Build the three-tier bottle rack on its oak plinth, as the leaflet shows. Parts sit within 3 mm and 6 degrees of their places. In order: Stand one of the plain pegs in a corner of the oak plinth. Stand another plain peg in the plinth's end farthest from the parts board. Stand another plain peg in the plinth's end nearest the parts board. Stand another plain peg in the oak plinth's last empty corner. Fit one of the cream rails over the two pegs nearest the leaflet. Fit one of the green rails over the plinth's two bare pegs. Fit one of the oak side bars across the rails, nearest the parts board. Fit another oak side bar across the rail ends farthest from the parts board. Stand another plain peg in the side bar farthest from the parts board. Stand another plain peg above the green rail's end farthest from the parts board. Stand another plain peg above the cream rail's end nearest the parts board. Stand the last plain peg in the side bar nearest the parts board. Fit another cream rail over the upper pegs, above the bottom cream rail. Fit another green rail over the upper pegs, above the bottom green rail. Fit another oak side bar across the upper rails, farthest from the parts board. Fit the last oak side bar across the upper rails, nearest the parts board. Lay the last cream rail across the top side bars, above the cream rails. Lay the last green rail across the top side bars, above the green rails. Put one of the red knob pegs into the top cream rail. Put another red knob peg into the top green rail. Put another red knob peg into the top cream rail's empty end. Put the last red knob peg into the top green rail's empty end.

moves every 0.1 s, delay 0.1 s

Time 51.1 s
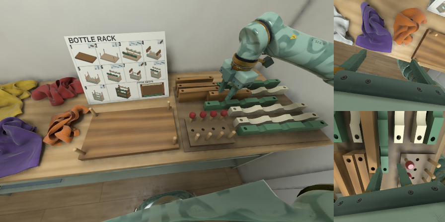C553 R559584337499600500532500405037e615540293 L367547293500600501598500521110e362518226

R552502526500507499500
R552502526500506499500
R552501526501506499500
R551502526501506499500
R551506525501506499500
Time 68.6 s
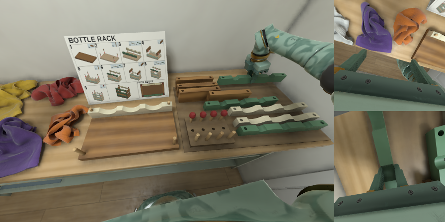C553 R612597379530595502510500400026e602539306 L367547293500600500598500521110e362518226

hold
R498490498
R494480496
R485469490
R475465484
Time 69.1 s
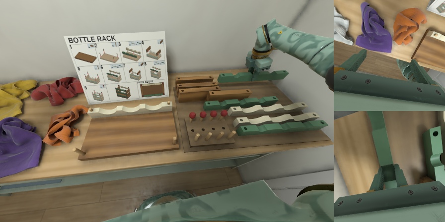C553 R610592378530595503510500400026e602537305 L367547293500600500598500521110e362518226

R464473477
R456485472500500500500
R453494470
R451498469499499500500
R451499469
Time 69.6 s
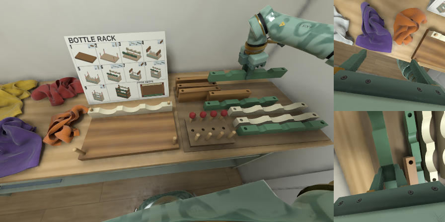C553 R589583365531595504510501400026e608531300 L367547293500600500598500521110e362518226

R450498469
R451498469
R451499469
R450499469
R450499469
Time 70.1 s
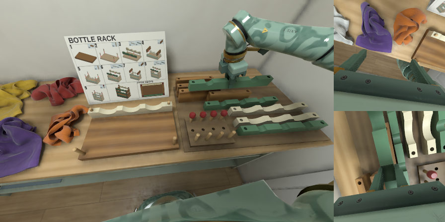C553 R564583349531595504510501401026e605530303 L367547293500600500598500521110e362518226

R450499469500499501500
R451499469e474497516
R451499469e469496517
R450498469
R450498469
